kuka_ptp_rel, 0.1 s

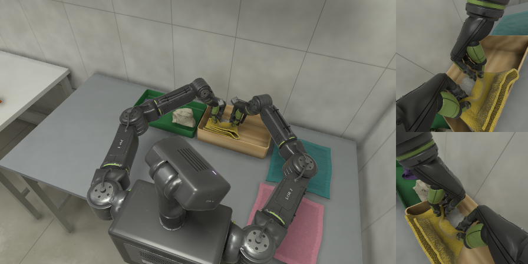R joints 89 22 -79 62 90 -64 21, 627 -47 98, -22 23 -95, 90 42 -10, 1, tips 12 39 124, 22 52 126, 5 58 126, -12 47 122, -27 49 109. L joints 90 16 -80 61 82 -68 16, 627 29 97, -15 -3 -99, -85 51 11, 2, tips 20 -33 125, 22 -53 126, 5 -49 125, -13 -47 121, -27 -49 109. Torso joints 293. Base. Camera -237 -132 972, 64 19 -74, 31 -95 3

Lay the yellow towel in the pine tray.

R: PTP_REL {A1 -0.75, A2 -0.65, A3 0.13, A4 -1.50, A5 -0.86, A6 1.78, A7 -1.13}
R: GRIP(0.0)
L: PTP_REL {A1 -0.64, A2 -0.56, A3 -0.16, A4 -1.31, A5 -1.02, A6 1.78, A7 -0.94}
L: GRIP(0.0)
